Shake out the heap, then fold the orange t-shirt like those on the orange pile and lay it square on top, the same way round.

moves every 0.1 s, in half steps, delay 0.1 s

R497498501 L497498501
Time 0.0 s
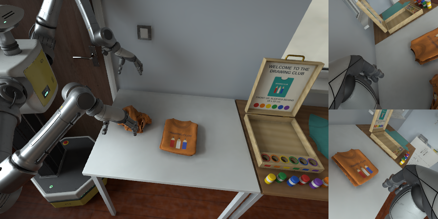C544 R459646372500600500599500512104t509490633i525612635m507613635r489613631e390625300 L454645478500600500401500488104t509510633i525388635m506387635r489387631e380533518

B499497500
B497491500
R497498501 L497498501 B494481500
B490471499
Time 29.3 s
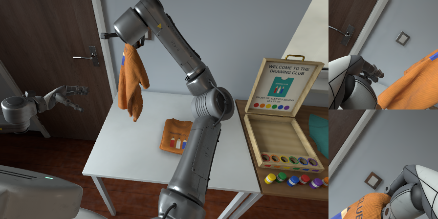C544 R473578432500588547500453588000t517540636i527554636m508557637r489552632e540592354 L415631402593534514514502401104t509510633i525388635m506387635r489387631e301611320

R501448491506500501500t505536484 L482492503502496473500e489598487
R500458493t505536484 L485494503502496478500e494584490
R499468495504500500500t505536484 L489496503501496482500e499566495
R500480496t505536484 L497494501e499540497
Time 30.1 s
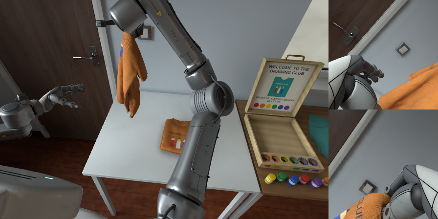C544 R472569431500587550500450587000t517540636i527554636m508557637r489552632e538587353 L411629404597518517517500402104t509510633i525388635m506387635r489387631e299628317

Rt505536484
Rt505536484 L502496497
R503496495t505536484 L503496495
Rt505536484 L503496495
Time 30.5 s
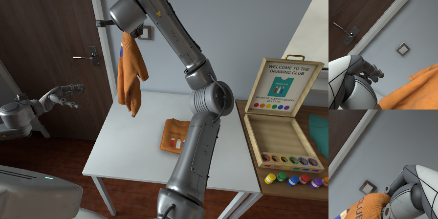C544 R472569431500587550500450587000t517540636i527554636m508557637r489552632e538587353 L411629404597518517517500402104t509510633i525388635m506387635r489387631e299628317

Rt505536484
Rt505536484
Rt505536484
Rt505536484
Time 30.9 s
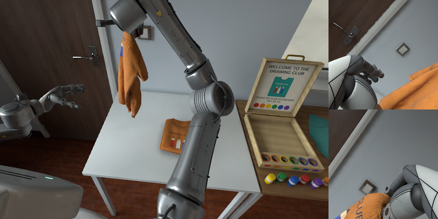C544 R472569431500587550500450587000t517540636i527554636m508557637r489552632e538587353 L412629403597518517517500402104t509510633i525388635m506387635r489387631e299628317

Rt505536484
R502458497t505536484
R504360498t505536484e439414485
R501310494t505536484e415380471
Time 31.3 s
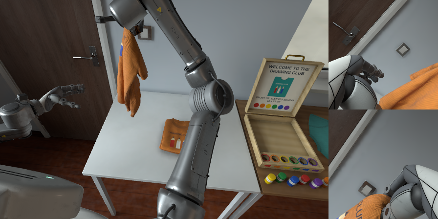C544 R473563431500587550500450587000t517540636i527554636m508557637r489552632e537585352 L412629404597518517517500402104t509510633i525388635m506387635r489387631e299628317

R497370489t505536484
R501494494t505536484
R509636505t505536484e558594532
R510692506t505536484e576628536
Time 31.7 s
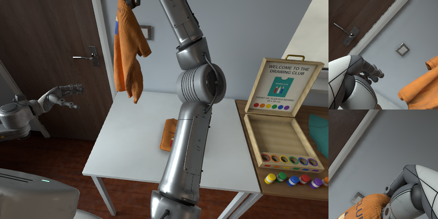C544 R471546430500586550500450586000t517540636i527554636m508557637r489552632e527570348 L411629403597517517517500402104t509510633i525388635m506387635r489387631e299628317

R506632501t505536484
R500502493t505536484
R495358488t505536484
R495306488t505536484e415378471
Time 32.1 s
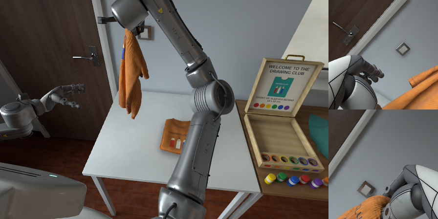C544 R473558432500586550500450586000t517540636i527554636m508557637r489552632e534579351 L412629404597518517517500402104t509510633i525388635m506387635r489387631e299628316

R499370490t505536484
R504500500t505536484
R511636509t505536484e559594530
R510690506t505536484e575626535
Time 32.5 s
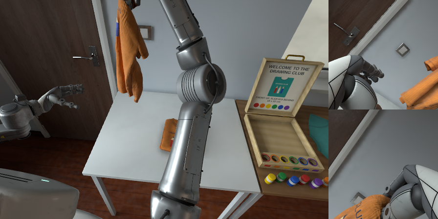C544 R472546430500586550500450586000t517540636i527554636m508557637r489552632e528570348 L411629403597517517517500402104t509510633i525388635m506387635r489387631e299628317

R505632499t505536484
R498502492t505536484
R495358488t505536484
R497308489t505536484e415378471
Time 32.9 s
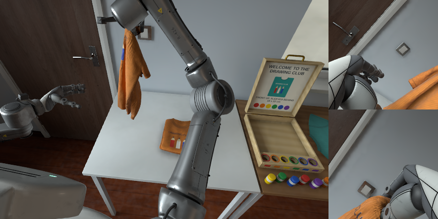C544 R473563431500586550500450586000t517540636i527554636m508557637r489552632e538585352 L412629404597518517517500402104t509510633i525388635m506387635r489387631e299628317

R501370491t505536484
R504498500t505536484
R511636509t505536484e559594530
R510690506t505536484e574628536
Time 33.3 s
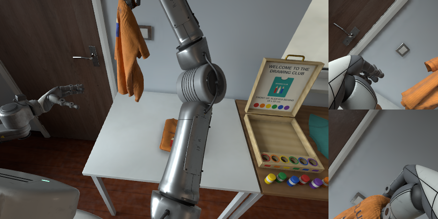C544 R471546430500586550500450586000t517540636i527554636m508557637r489552632e528570348 L411629403597517517517500402104t509510633i525388635m506387635r489387631e299628317

R507632500t505536484
R498542492t505536484
Rt505536484
Rt505536484
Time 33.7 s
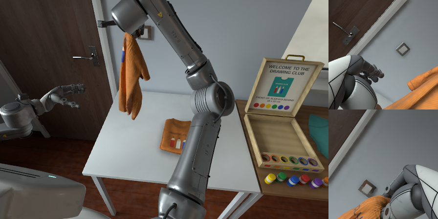C544 R472569431500586551500449586000t517540636i527554636m508557637r489552632e538587353 L412629403597518517517500402104t509510633i525388635m506387635r489387631e299628317

Rt505536484
Rt505536484
Rt505536484
Rt505536484
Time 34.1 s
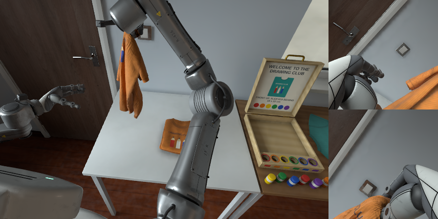C544 R472569431500587550500450587000t517540636i527554636m508557637r489552632e538587353 L412629404597518517517500402104t509510633i525388635m506387635r489387631e299628317

R503496495t505536484
Rt505536484
Rt505536484
R504498498t505536484
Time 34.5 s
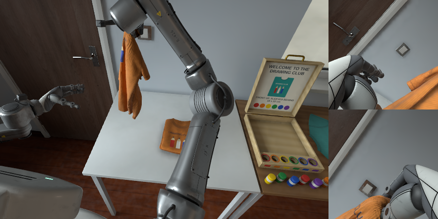C544 R472569431500586550500450586000t517540636i527554636m508557637r489552632e538587353 L412629403597518517517500402104t509510633i525388635m506387635r489387631e299628317

Rt505536484
Rt505536484
Rt505536484
Rt505536484
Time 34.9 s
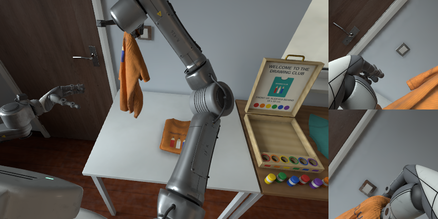C544 R473569431500586550500450586000t517540636i527554636m508557637r489552632e538587353 L412629403597518517517500402104t509510633i525388635m506387635r489387631e299628317

Rt505536484
Rt505536484
Rt505536484
Rt505536484
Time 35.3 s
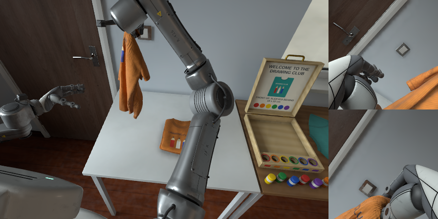C544 R473569431500586550500450586000t517540636i527554636m508557637r489552632e538587353 L412629403597518517517500402104t509510633i525388635m506387635r489387631e299628317

Rt505536484
Rt505536484
Rt505536484
Rt505536484
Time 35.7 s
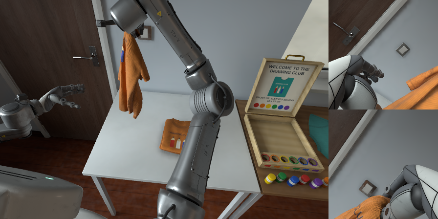C544 R473569431500586550500450586000t517540636i527554636m508557637r489552632e538587353 L412629403597518517517500402104t509510633i525388635m506387635r489387631e299628317

Rt505536484
Rt505536484
Rt505536484
Rt505536484
Rt505536484
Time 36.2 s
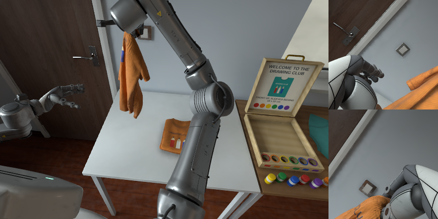C544 R473569431500586550500450586000t517540636i527554636m508557637r489552632e538587353 L412629403597518517517500402104t509510633i525388635m506387635r489387631e299628317

Rt505536484
Rt505536484
Rt505536484
Rt505536484
Rt505536484
R504506493500498500500t505536484
R505516491500494500500t505536484
R507534488500486500500t505536484
R509550484499480502500t505536484
R508558482499476502500t505536484
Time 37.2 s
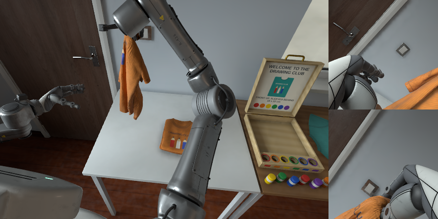C544 R473574429497586550494450586000t517540636i527554636m508557637r489552632e544593352 L411629403597518517517500402104t509510633i525388635m506387635r489387631e299628317

R508560482500474500500t505536484
R508560482500474500500t505536484e534566497
R508560482497476501500t505536484
R507560483497476501500t505536483
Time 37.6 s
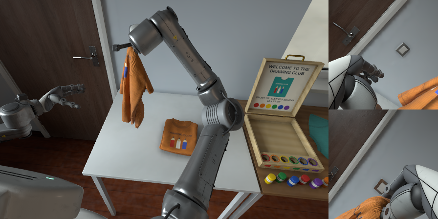C544 R474587426488586549479450584000t517541636i527554636m508557637r489552632e552606351 L412629403597518517517500402104t509510633i525388635m506387635r489387631e299628317

R507560483500476500500t505536483
R509550484500478500500t505536483
R507536488499484502500t505536484
R503520490499490502500t505536484
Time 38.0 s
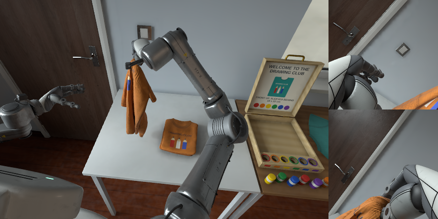C544 R475598423481587546466450580000t517541636i527554636m508557637r489552632e558616348 L412629403597518517517500402104t509510633i525388635m506387635r489387631e299628317

Rt505536484
Rt505536483
Rt505536483
Rt505536483
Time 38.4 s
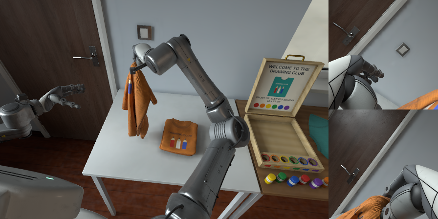C544 R475600423479587545464450579000t517541636i527554636m508557637r489552632e559617347 L412629403597518517517500402104t509510633i525388635m506387635r489387631e299628317

Rt505536483
Rt505536484
R501498498t505536484
Rt505536483
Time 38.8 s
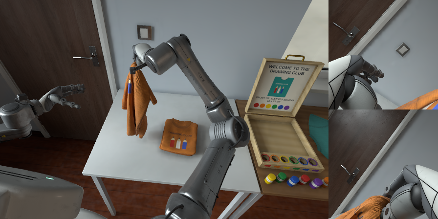C544 R475600423479587545464450579000t517541636i527554636m508557637r489552632e559617347 L412629403597518517517500402104t509510633i525388635m506387635r489387631e299628317

Rt505536483
Rt505536483
Rt505536483
Rt505536484
Rt505536484
Rt505536483
Rt505536483
Rt505536483
Rt505536483
R501498494t505536484 L499498502500502500500
R500498488500498500500t505536484 L498498508500506500500
